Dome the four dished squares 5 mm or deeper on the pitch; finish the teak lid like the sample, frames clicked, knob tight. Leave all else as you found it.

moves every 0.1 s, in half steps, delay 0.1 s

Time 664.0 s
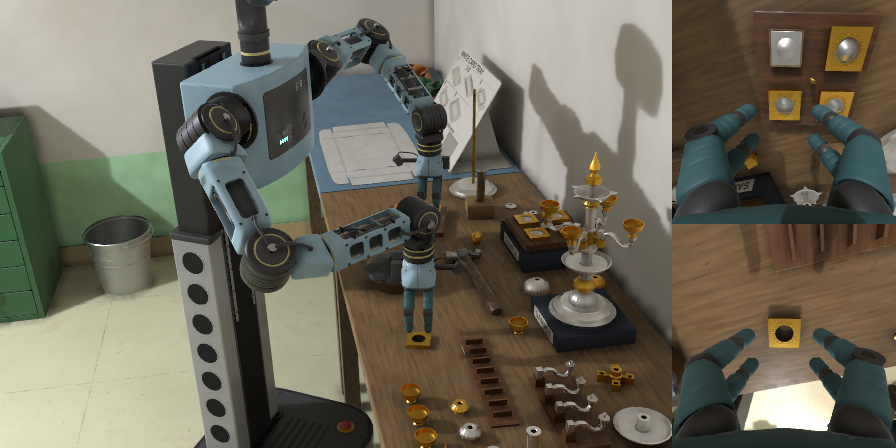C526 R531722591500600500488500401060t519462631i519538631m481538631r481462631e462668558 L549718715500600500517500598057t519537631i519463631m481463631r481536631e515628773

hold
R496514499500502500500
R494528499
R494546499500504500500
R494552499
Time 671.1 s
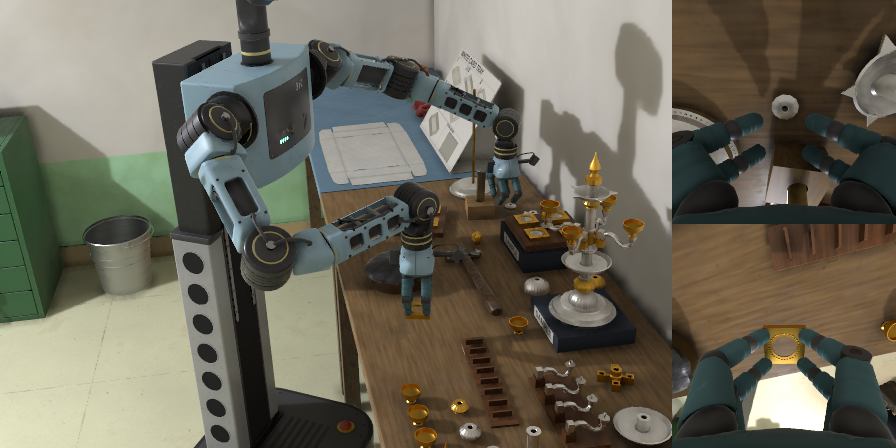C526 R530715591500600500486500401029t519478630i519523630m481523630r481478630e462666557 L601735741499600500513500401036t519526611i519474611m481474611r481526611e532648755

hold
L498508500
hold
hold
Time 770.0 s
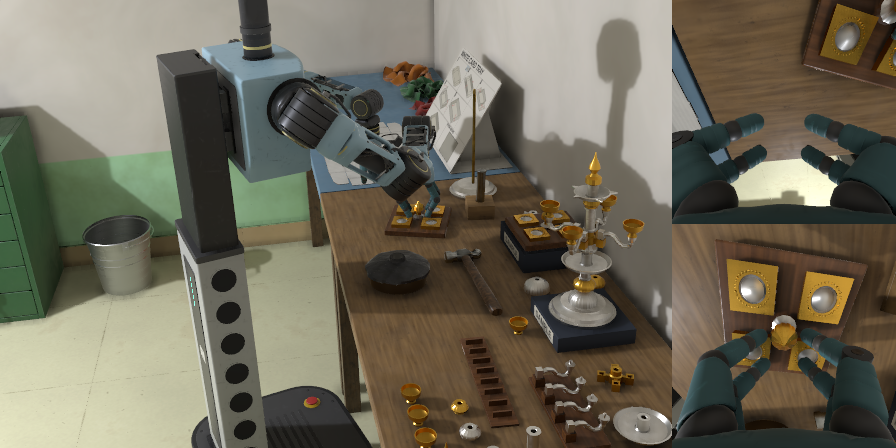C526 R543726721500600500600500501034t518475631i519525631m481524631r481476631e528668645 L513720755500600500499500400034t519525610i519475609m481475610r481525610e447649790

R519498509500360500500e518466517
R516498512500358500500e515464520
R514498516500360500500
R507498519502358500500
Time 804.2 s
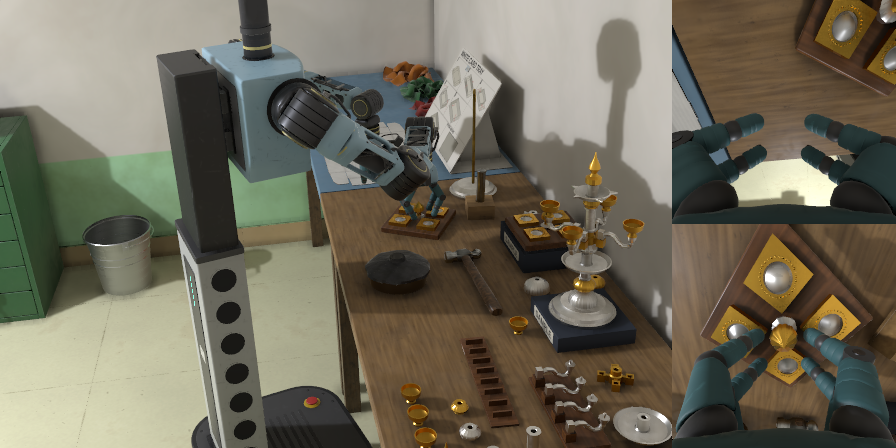C526 R544727721500600500596500527040t519472631i519528632m481528631r481473631e527668646 L513720755500600500499500400034t519525610i519475609m481475610r481525610e447649790

hold
R498500498
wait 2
R498476498 L486498526
R498448498 L474498555
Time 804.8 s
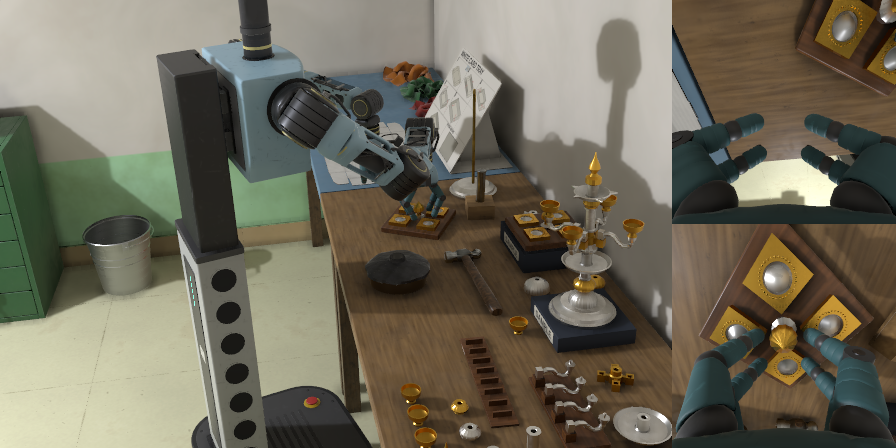C526 R544728721500600500596500527040t519472631i519528632m481528631r481473631e527668646 L513720755500600500499500400034t519525610i519475609m481475610r481525610e447649790

R498412498 L467498576
R501390494500498500500 L468500572
R509380477500488500500 L477500549
R519388454500476500500
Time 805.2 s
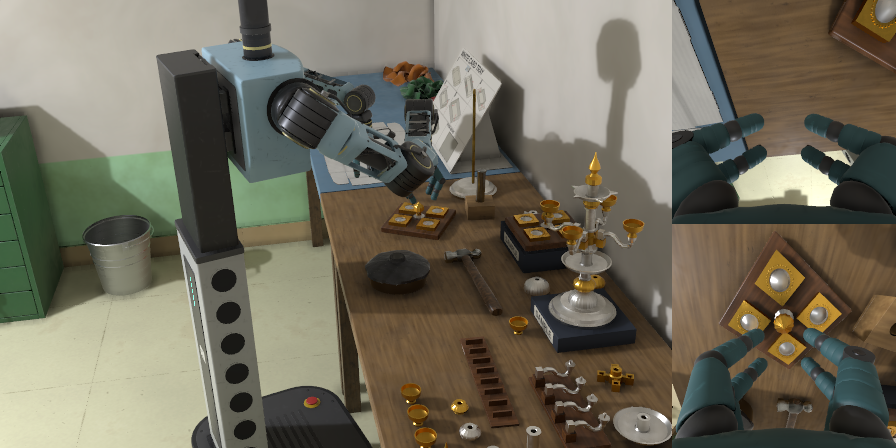C526 R544713721501600501596499528040t519472631i519528632m481528631r481473631e529666646 L508720767500600499500499400034t519525610i519475609m481475610r481525610e439645793

R531418422500456502500e545478438 L497498506
R543454395498442502500e552474406
R549482380498432500500e550470388
R547494381498432500500e538474388
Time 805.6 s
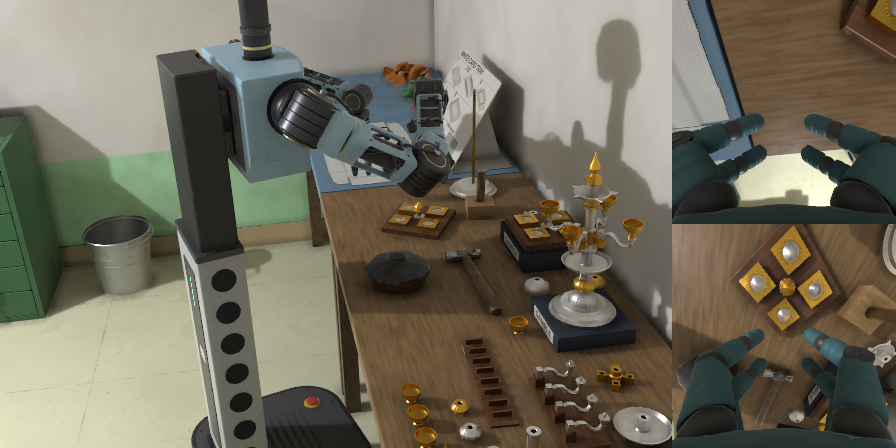C526 R550700709500600501586499551040t519472631i519528632m481528631r481473631e536662636 L507720769500600500499500400034t519525610i519475609m481475610r481525610e437644793

R538498400498442502500e523480406
R527500423498456502500
R517500454
R507500477500488500500
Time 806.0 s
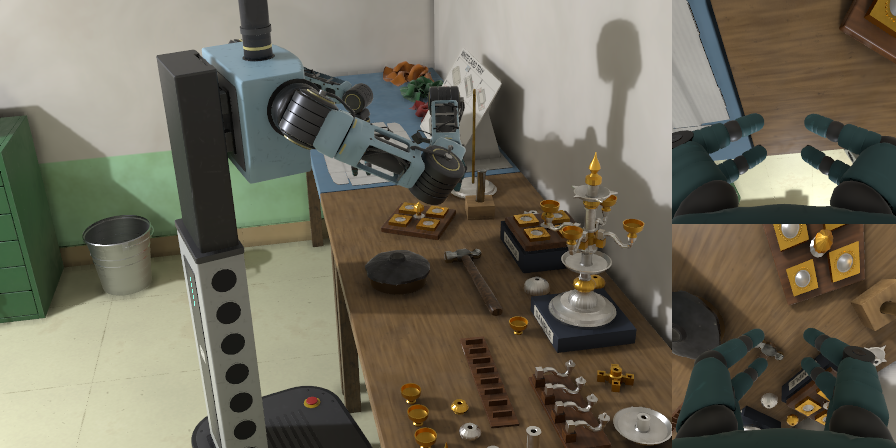C526 R556700693500600501565499576040t519472631i519528632m481528631r481473631e542659619 L507720769500600500499500400034t519525610i519475609m481475610r481525610e437644793

hold
hold
hold
hold
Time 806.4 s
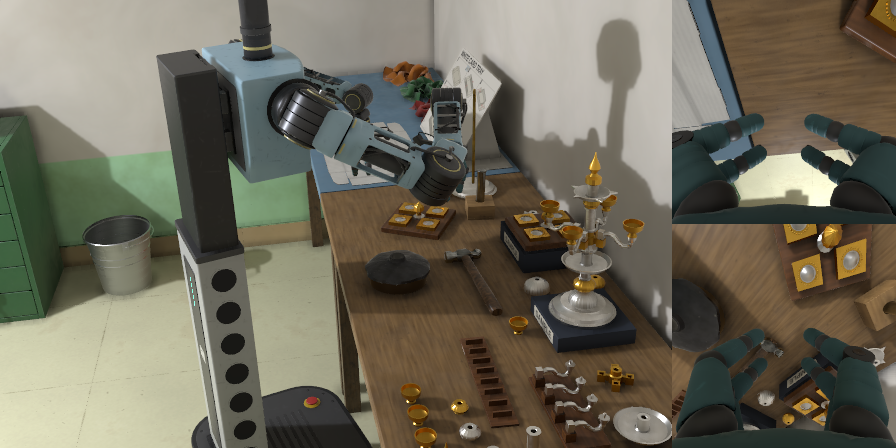C526 R557700691500600501563499578040t519472631i519528632m481528631r481473631e542658617 L507720769500600500499500400034t519525610i519475609m481475610r481525610e437644793

hold
hold
hold
hold
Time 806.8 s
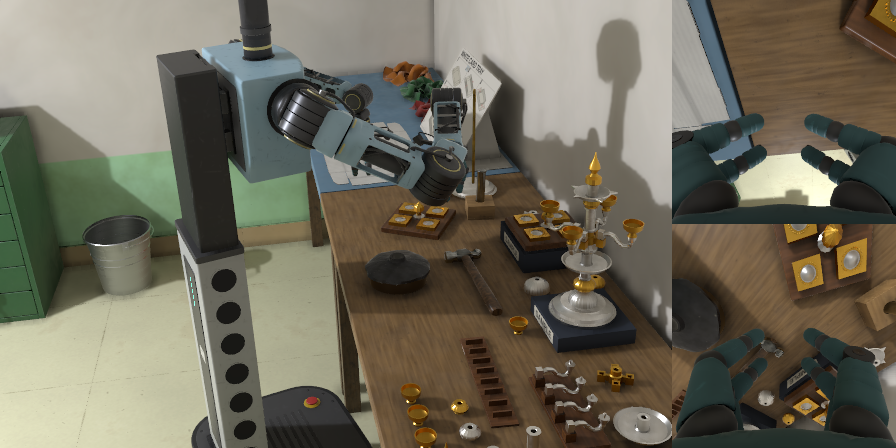C526 R557700691500600501563499578040t519472631i519528632m481528631r481473631e542658617 L507720769500600500499500400034t519525610i519475609m481475610r481525610e437644793

hold
hold
hold
hold
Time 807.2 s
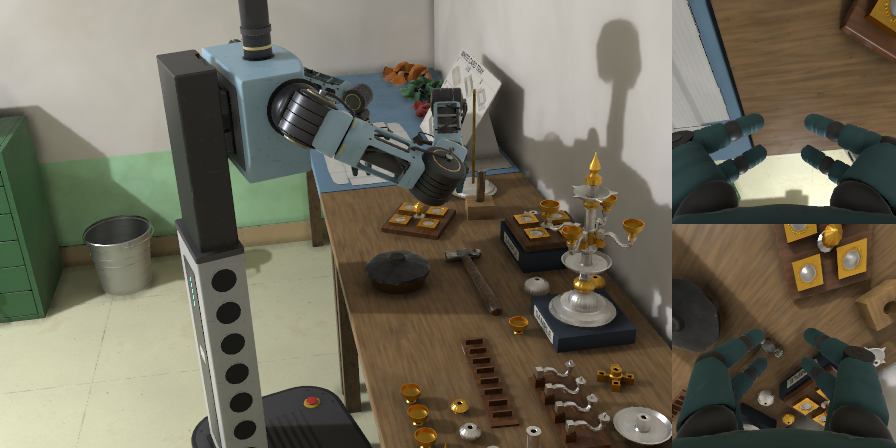C526 R557700691500600501563499578040t519472631i519528632m481528631r481473631e542658617 L507720769500600500499500400034t519525610i519475609m481475610r481525610e437644793

done
